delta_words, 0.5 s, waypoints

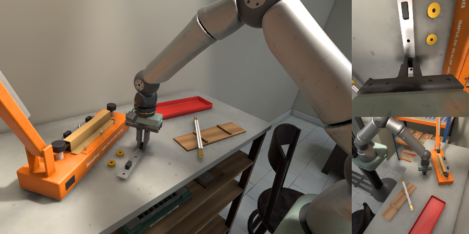R -58 437 632, 0 100 0, -97 0 24, 11. Base. Camera 465, 6 45 89, 99 -13 0

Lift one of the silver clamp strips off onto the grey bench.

R down 9 open 11 B500500500
